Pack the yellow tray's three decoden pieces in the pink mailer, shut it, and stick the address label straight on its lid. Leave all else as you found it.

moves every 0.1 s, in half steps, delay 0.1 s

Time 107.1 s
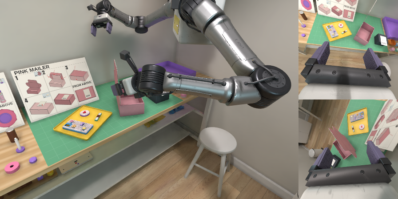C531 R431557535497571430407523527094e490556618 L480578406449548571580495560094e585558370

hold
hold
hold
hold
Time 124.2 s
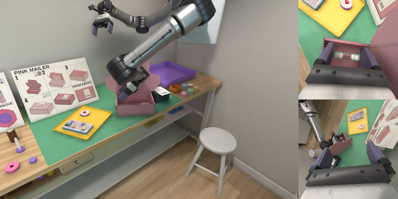C531 R432557536497571430407523527094e490556618 L462639494432573489484500599074e475571427

L500526500500500498500
L500554500
L502570500
L502572500
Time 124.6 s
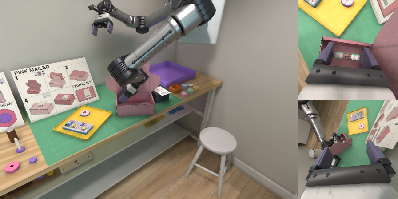C531 R432557536497571430407523528094e490556618 L462647494433573489484500599074e478575429

L500560500
L500542500
L500530500e507508513
L502524500500500500513
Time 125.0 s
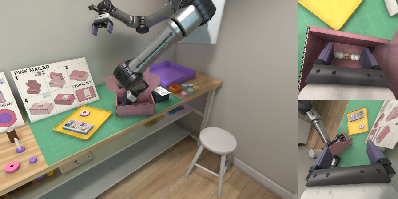C531 R432557536497571430407523528094e490556618 L462659494433573489484500599074e482579432

L502514500
L502506500
hold
hold
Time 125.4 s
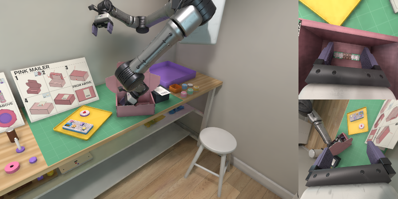C531 R432557536497571430407523527094e490556618 L462661494433573489484500599074e482580433

hold
hold
hold
L498474500
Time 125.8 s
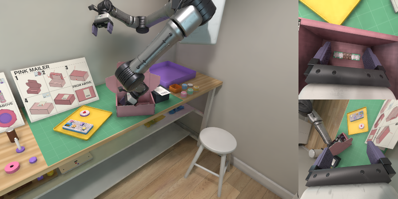C531 R432557536497571430407523528094e490556618 L462661494433573489484500599087e482580433

L495446497500500500507
L488422490500500498500
L480412484499502496500
L463420469499504494500
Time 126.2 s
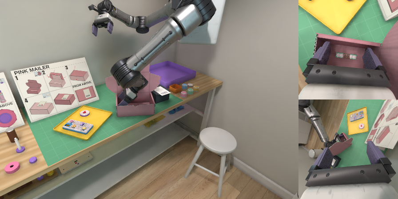C531 R432557536497571430407523528094e490556618 L460646492434574490485501599094e477572426

L445436452500506492500e465430440
L431462441500510490500e472430436
L423484436498514490500
L421500435498516490500
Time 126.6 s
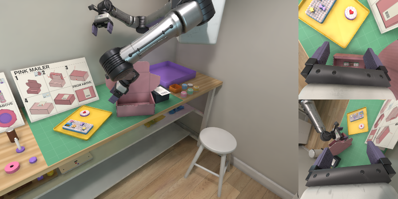C531 R432557536497571430407523528094e490556618 L448637482438578493491502600094e472561416

L419506435498518492500
L419510435501520496500
L422514437502520498500
L422518437500520500500
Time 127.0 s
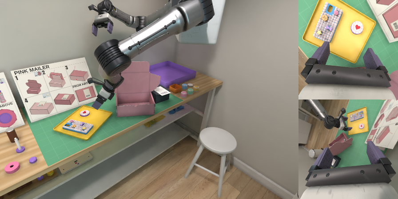C531 R432557536497571430407523528094e490556618 L428639466442581502507502600094e471550404

L420520437503522504500
L422522437504522507500
L428524439504522509500
L444522455506518509500
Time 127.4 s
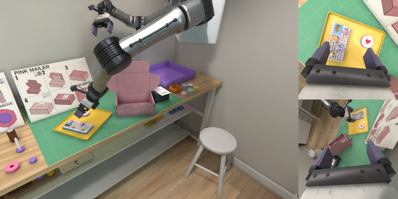C531 R432557535497571430407523528094e490556618 L411644452439578514523501597094e472549400

L461516467504512507500
L480508484501506506500
L493502497
L500502500
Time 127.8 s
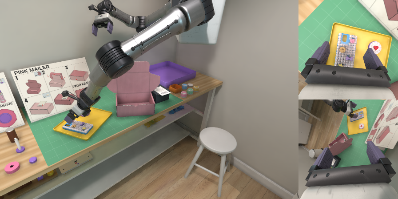C531 R432557536497571430407523528094e490556618 L405646448437575519529500596094e474551400

hold
L498502500
L491514504
L481528508
L476538511502500500500
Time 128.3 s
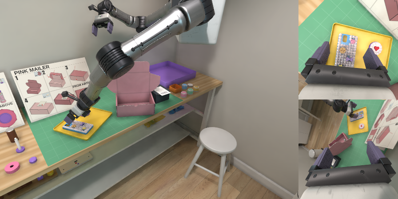C531 R432557535497571430407523527094e490556618 L404648448437575519529500596094e473554404

L475542509
L483538506
L491532504500500500470
L496528501
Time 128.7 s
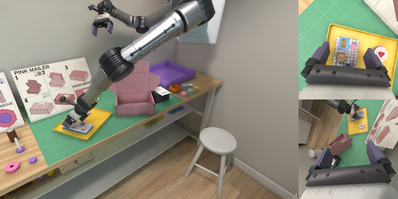C531 R432557536497571430407523528094e490556618 L399657450437575520529499596094e474561412

L498526500
L500516500
L500506500
hold
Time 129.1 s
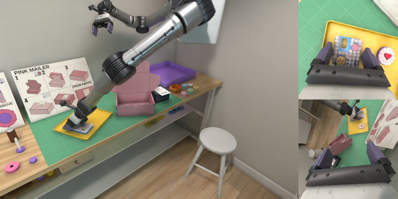C531 R432557536497571430407523528094e490556618 L399661450437575520529499596076e475565415

hold
hold
L511480504
L523458512500498500500
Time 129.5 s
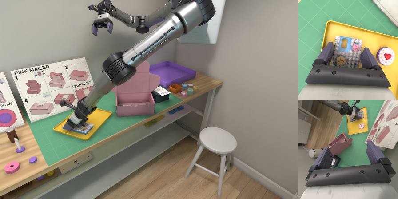C531 R432557536497571430407523528094e490556618 L400660451437575519529499596076e475564413

L539444519500496500500
L557442531500496500500
L571446538500494500500
L578450543500492502500
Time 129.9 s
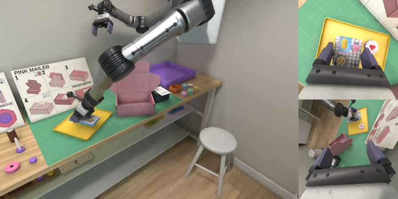C531 R432557536497571430407523527094e490556618 L409649456436575517526500597076e474556404

L581454545500492502500
L583458546500494500500
L585462548500494500500e505500493
L588466549500494502500e502506502
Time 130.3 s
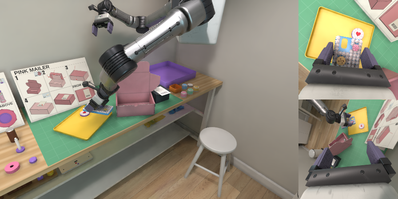C531 R432557536497571430407523527094e490556618 L430638466435575513520500598076e477554398

L590474549500496502500
L590482551500496502500
L591490553502492500500
L589498555502488500500
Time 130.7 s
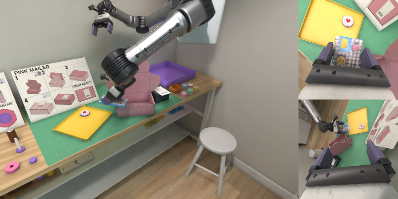C531 R432557536497571430407523527094e490556618 L450634477433574511516500599076e478560401

L587508555500482500500
L585514556500478498500
L585518556499474496500
L580520551499470496500
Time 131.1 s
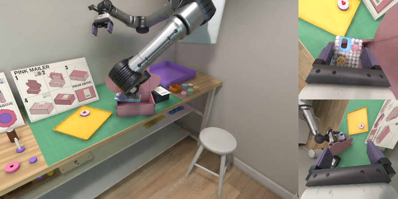C531 R432557536497571430407523527094e490556618 L466636488433574502503499600076e481570410

L564520542500474498500e526552568
L543514530498482498500
L521506514498490498500
L507502505
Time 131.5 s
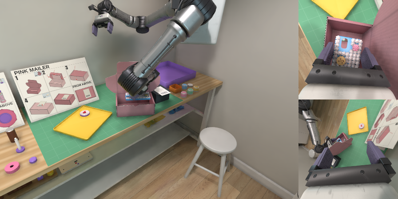C531 R432557536497571430407523528094e490556618 L479639496435575489485501599076e487582425

hold
L498500500
L500500500
hold
L500514500502500500500
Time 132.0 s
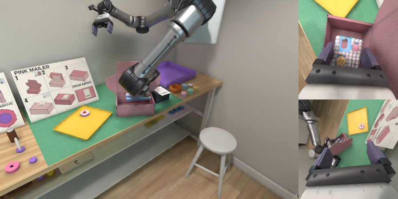C531 R432557536497571430407523527094e490556618 L479640496435576489485501599076e487583425

L496538503
L498560502
L500572502502500500500
L500566500
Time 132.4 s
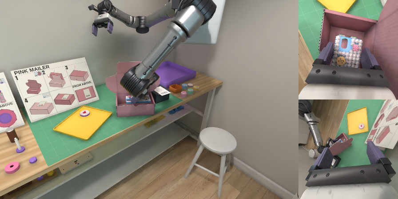C531 R432557536497571430407523528094e490556618 L478649497435576490484500599076e491586428

L500548500500500500500
L500534500
L502528500
L502520500500500500512
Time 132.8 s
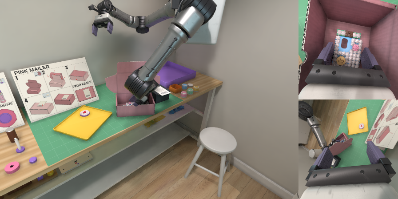C531 R432557536497571430407523528094e490556618 L478660497435575490484500599076e494589430

L500508500
hold
hold
hold
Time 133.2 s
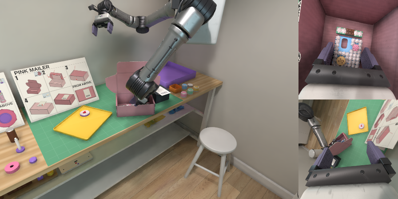C531 R432557536497571430407523527094e490556618 L478662497435575490484500599082e494589430

hold
hold
hold
L498478498
L493452497500500500492
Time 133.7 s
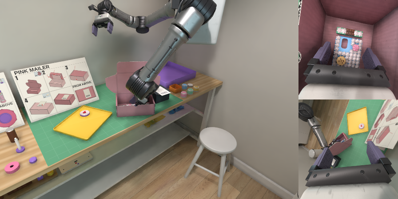C531 R432557536497571430407523528094e490556618 L478660497435575490484500599088e494588429

L482430493
L469422488e464464473
L451426480e459456468
L433438473
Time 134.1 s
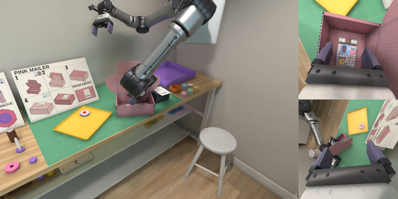C531 R432557536497571430407523528094e490556618 L472644494435575490485500599080e486581423

L420456468
L413472467
L408488470498500502500
L405498475
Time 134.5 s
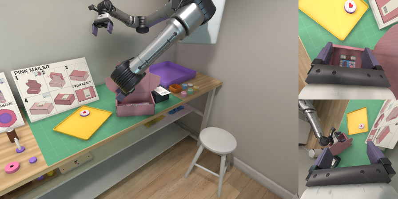C531 R432557535497571430407523528094e490556618 L453637487435575490484500599080e480572416

L404508479
L404516481500498502500
L407522485
L407526487500500502500e483488524
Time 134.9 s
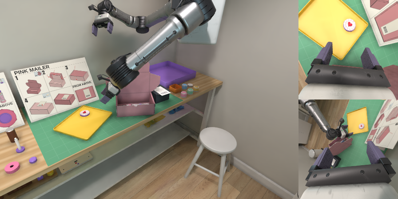C531 R432557536497571430407523528094e490556618 L432640483434574489483500599080e477568417

L409526486
L414524489500502502500
L433520491
L454514495
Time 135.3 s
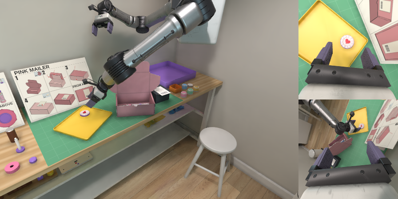C531 R432557536497571430407523528094e490556618 L413646480433574489484500599080e474567423

L477508497
hold
hold
hold
L487514499500500502500
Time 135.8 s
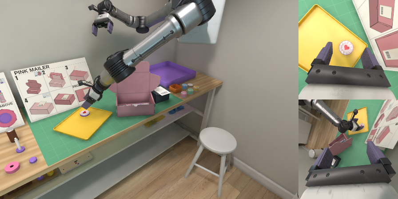C531 R432557536497571430407523527094e490556618 L411646480433574489484500599080e473567425

L477530497
L475538497
L477540497
L481536498
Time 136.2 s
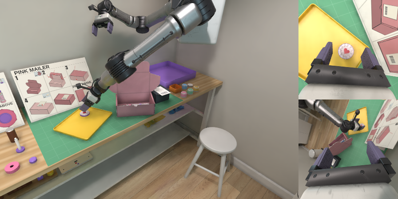C531 R432557536497571430407523528094e490556618 L406653479433573489484500599080e475571431

L492532500498500500466
L498528500
L500526498
L500516500
